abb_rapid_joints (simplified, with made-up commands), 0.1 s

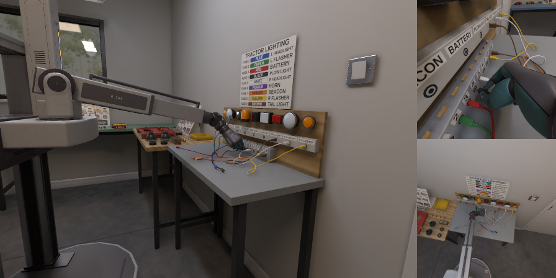R joints -20 78 267 -44 -56 132, 891 192 824, 59 23 -77, 21 -97 -13, 0, tips 17 40 121, 16 62 122, 7 33 70, -8 29 64, -17 31 56. Torso joints 634. Base. Camera 440 -928 1074, 21 96 -17, 98 -21 2
MoveAbsJ [-20.0,78.4,266.5,-44.2,-55.9,131.9], v10, fine, tool0;
g_MoveTo 0.0;
Set_thumb [17.5,40.4,120.6];
Set_index [15.8,62.0,122.2];
Set_middle [6.7,32.6,69.7];
Set_ring [-7.5,28.7,63.6];
Set_little [-16.7,31.0,55.9];
Set_torso [633.6];
Set_base [0.0,0.0,0.0];

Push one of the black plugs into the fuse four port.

MoveAbsJ [-20.0,78.4,270.3,-44.2,-55.8,131.8], v200, fine, tool0;
g_MoveTo 0.2;
Set_thumb [18.1,52.0,116.1];
Set_index [17.7,49.4,119.2];
Set_middle [6.7,32.7,69.7];
Set_ring [-8.0,29.1,63.0];
Set_little [-16.6,31.1,57.1];
Set_base [0.1,0.2,0.0];
